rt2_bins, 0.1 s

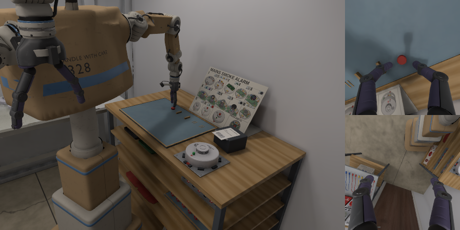R 290 -287 464, 0 0 -100, 0 100 0, 126, tips 0 -74 146, 0 74 147. L -17 683 48, 0 0 -100, -71 70 0, 45, tips 0 31 146, 0 -30 146. Base. Camera 761 -565 707, -47 76 -45, 83 55 5

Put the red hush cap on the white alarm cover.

0 128 128 128 128 128 128 0 128 128 128 128 128 128 129 128 127 128 128 128 164 128 128 128 128 128 128 128 128 128
